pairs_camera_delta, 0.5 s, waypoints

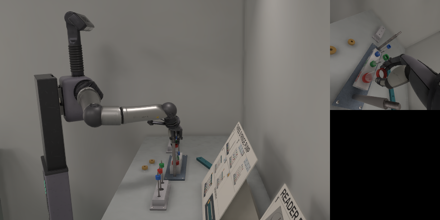R 42 155 1500, 3 98 20, 35 -20 92, 24, tips 12 22 104, 20 57 105, 5 58 105, -8 33 53. Base. Camera 604, -4 -98 -21

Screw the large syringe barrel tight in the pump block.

position x=+0 y=+0 z=+0 rotation rx=+2.9 ry=+66.9 rz=+14.1 grip=-16 thumb thumb_x=+3 thumb_y=+11 thumb_z=-3 index index_x=-1 index_y=-7 index_z=-2 middle middle_x=+0 middle_y=-6 middle_z=-2 ring ring_x=+0 ring_y=+0 ring_z=-4 | base forward=+0 left=+0 turn_left=+0.0
